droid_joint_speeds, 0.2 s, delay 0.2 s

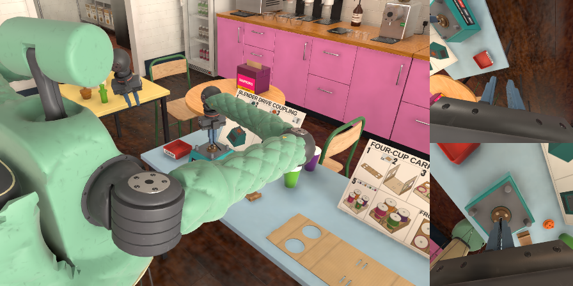R joints 80 7 -88 82 -100 89 10, 775 207 177, 0 0 -100, 91 -42 0, 4. L joints 126 85 -119 135 -100 87 -83, 568 455 360, 28 12 -95, -72 68 -13, 24. Torso joints 711. Base. Camera -211 -656 946, 65 56 -51, 65 -76 -1

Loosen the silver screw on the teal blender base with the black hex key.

[0.07, -0.02, -0.09, -0.03, 0.08, -0.07, -2.05, 1.00, 0.00, 0.00, 0.00, 0.00, 0.00, 0.00, 0.00, 0.78, 0.000, 0.000, 0.000, 0.00]
